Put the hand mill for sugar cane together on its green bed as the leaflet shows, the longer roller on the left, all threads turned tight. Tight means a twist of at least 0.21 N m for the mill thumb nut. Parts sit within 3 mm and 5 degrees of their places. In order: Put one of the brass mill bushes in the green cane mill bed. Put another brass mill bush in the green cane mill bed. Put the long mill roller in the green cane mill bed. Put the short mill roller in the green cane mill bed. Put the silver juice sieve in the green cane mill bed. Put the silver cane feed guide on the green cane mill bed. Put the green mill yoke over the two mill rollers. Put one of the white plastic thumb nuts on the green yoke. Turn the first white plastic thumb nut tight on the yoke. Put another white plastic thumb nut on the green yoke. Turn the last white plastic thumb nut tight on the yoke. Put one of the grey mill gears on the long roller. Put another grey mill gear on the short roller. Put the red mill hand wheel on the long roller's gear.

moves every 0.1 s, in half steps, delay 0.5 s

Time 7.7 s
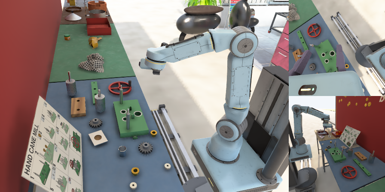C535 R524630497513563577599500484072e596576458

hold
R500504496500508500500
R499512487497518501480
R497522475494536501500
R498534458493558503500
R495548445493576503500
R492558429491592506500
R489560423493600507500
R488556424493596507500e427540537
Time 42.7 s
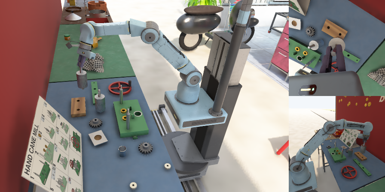C535 R421648531473589463418500558012e519599552

R582488445497488501500
R580510444499488502500
R576532446500488500500
R576546446499488497500
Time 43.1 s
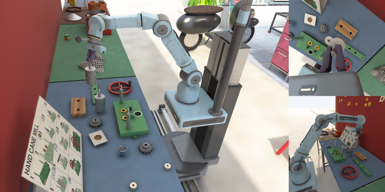C535 R438635519476589460414500551012e533590550

R577556449499488497500
R573558451499488497500
R572560453501490498500
R567558457501490498500
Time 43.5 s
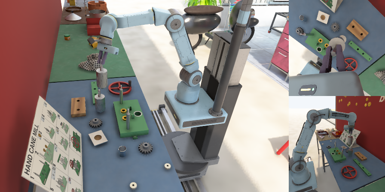C535 R457636505480588458409499541012e546583550

R556550464500492500500
R542544474498494499500
R527532484
R513518494501498498500
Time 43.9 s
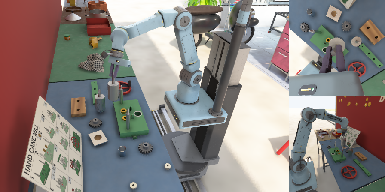C535 R471649496484588456406500534012e553581549

R503504499
R502498501
hold
hold
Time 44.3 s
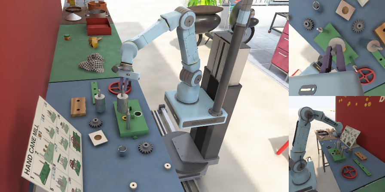C535 R483661488486588455404500529012e555581547

R503498502
R503500502499500497500
R506502501
R505502503501500498500
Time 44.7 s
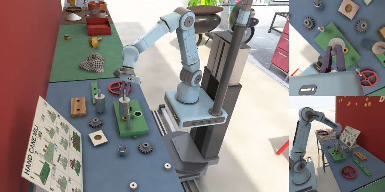C535 R483662488486588455404500529012e554581547

R505502503
R502500501
R500504500
R502508501
R501514503
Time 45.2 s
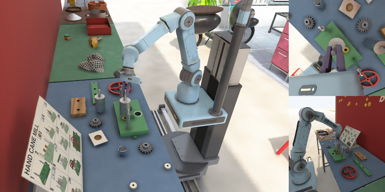C535 R484664488488589455404501529012e554581546

R501516503
R502514501
R502508501
hold
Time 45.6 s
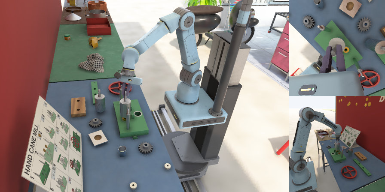C535 R484665488488589456404501529012e553581546

R501496503
hold
hold
hold
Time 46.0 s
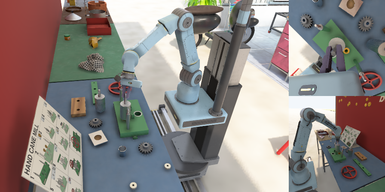C535 R484670488488589456404501529012e552582545

hold
R502498501
hold
hold
R500502500500500500510
R500502500500500500509
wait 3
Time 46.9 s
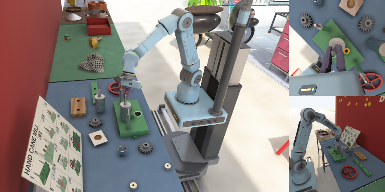C535 R484670488488589456404501529012e552582545

R496500502
hold
hold
hold
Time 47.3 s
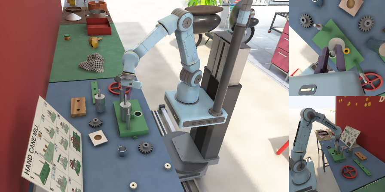C535 R484670488488589456404501529021e552582545

R498492499
R498482499
R499468502
R495458504500502500500
R482456514501508498500
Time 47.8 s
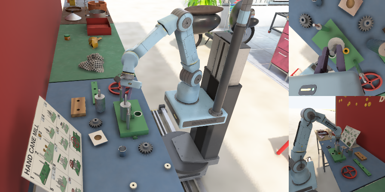C535 R484670488488589456404501529021e551582545

R465462525501514498509
R447482540502522501500
R431498549502530501500
R422514557503534499500
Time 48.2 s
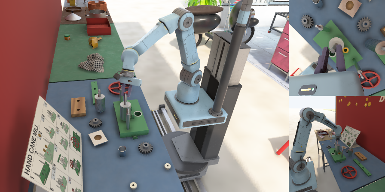C535 R483664489487589456404501529021e554581546

R417524561503536499500
R417530561503536499500
R422532557502534501500
R432532552502528501500
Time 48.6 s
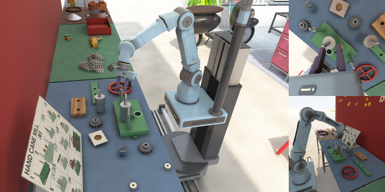C535 R472659496481589459410501544030e552582547

R450528539502522501500
R468522525502514501500
R483516513500506500500
hold
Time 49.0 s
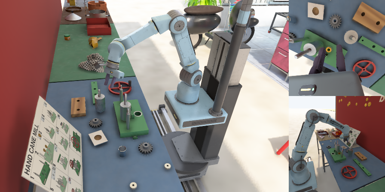C535 R453666511471590468427500568030e542587544

R500502500500502500500
R501500498
hold
hold
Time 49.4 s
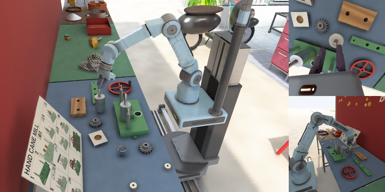C535 R447670515468590471433500574030e536590542

hold
R500502500500510500500
R501504498500522500500
R500506496500536500500
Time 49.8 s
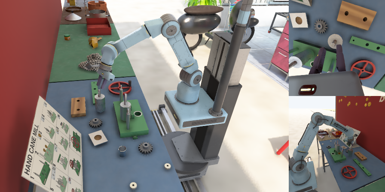C535 R446671515468590472434500575030e536590542

R500506496500544500500e517504466
R500506496500548500500
R499508497500550500492
R500512496500544500500
R501516498502534501500e514522440
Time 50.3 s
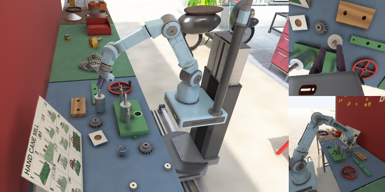C535 R447671515465591475442500582030e538590538

R502524501502520501500e508524446
R501532498500508500500e499522464
R499530502
R498522499500500500495
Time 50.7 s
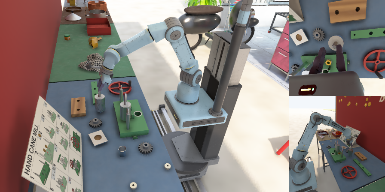C535 R446673514459591489475500597027e541593528

R499510497
R500504496500500500482
hold
hold
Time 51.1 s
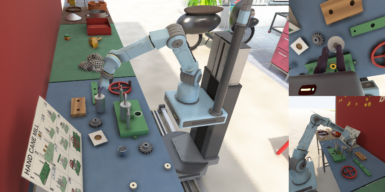C535 R447679514458591495488500599022e542597520

R501500498
hold
hold
hold
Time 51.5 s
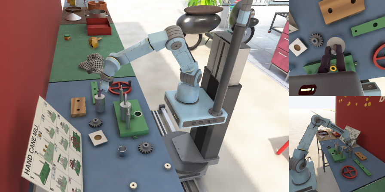C535 R447681514458591495488500599012e541598519

R500492500
R503484499
R512464496499496502500
R525446494499494502500
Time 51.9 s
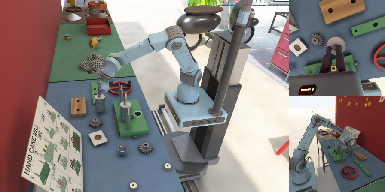C535 R447681513458591496488499599012e541598519

R543430492499490502500
R557428488499486502500
R568426486499482502500
R570428482498482499500
R572430484498482499500
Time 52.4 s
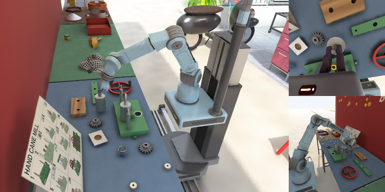C535 R449675513458591495486499599012e545595521

R572434484499482502500
R569448484499482502500
R559466485497484501500
R542498489497488501500
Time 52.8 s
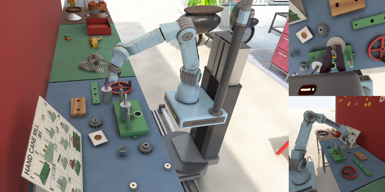C535 R461662510459591490475499597012e559586529

R530524493500492500500
R517544496
R507554497
R502554501
